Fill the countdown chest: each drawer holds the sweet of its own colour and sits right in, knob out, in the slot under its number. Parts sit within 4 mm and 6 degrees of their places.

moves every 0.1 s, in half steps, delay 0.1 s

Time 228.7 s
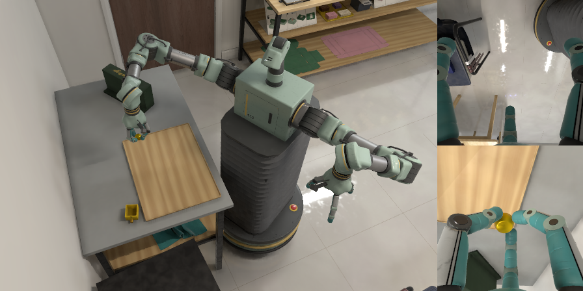C552 R419813501498600492400497491022t500480647i510506644m480514647e428752568 L602786417500600499421501561142t500582647i571459647m429459647e663764430

B536542534
B532538531
B525529525
B515517515
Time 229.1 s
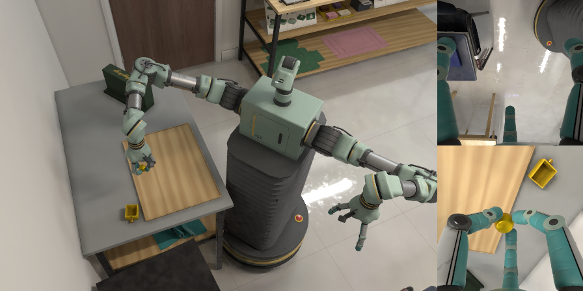C552 R430813461498600495402497481022t500480647i510506644m480514647e431752535 L620789395500600501415499553142t500582647i571459647m429459647e678764420

hold
R495500510
hold
hold
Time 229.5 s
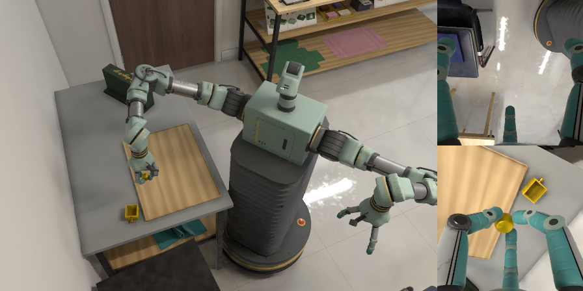C552 R431813458498600493402497480022t500480647i510506644m480514647e431752533 L622787396500600500414500551142t500582647i571459647m429459647e679764419

hold
hold
hold
hold
